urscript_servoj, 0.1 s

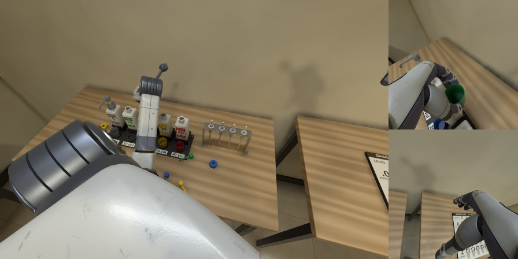R joints 104 18 -75 82 -113 94 -120, 625 -26 573, 0 0 -100, 100 0 0, 96, tips 15 -12 123, 21 106 124, 4 106 125, -13 107 122, -28 104 102. L joints 7 12 41 110 -21 -86 65, 398 613 232, 36 12 -92, 24 -97 -4, 35, tips 15 -21 124, 24 -70 126, 7 -71 125, -10 -42 56, -22 -41 51. Torso joints 850. Base. Head 44 52. Camera 104 52 774, 44 43 -79, 69 -72 0
servoj([1.8095, 0.3097, -1.3114, 1.4294, -1.9723, 1.6354, -2.0857]) # right
rq_move(0) # right
set_thumb([0.015, -0.012, 0.123]) # right
set_index([0.021, 0.106, 0.124]) # right
set_middle([0.004, 0.106, 0.125]) # right
set_ring([-0.013, 0.107, 0.122]) # right
set_little([-0.028, 0.104, 0.102]) # right
servoj([0.1204, 0.2041, 0.7144, 1.9248, -0.3641, -1.5046, 1.1297]) # left
rq_move(163) # left
set_thumb([0.015, -0.021, 0.124]) # left
set_index([0.024, -0.070, 0.126]) # left
set_middle([0.007, -0.071, 0.125]) # left
set_ring([-0.010, -0.042, 0.056]) # left
set_little([-0.022, -0.041, 0.051]) # left
set_torso([0.850])
set_base([0.000, 0.000, 0.0000])
set_head([0.7665, 0.9113])

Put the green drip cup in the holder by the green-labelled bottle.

servoj([1.8103, 0.3101, -1.3110, 1.4309, -1.9720, 1.6365, -2.0849]) # right
servoj([0.1068, 0.2226, 0.8038, 1.9618, -0.4196, -1.5932, 1.1828]) # left
rq_move(202) # left
set_thumb([0.016, -0.033, 0.122]) # left
set_index([0.023, -0.063, 0.124]) # left
set_middle([0.006, -0.066, 0.124]) # left
set_ring([-0.010, -0.042, 0.057]) # left
set_little([-0.021, -0.041, 0.052]) # left
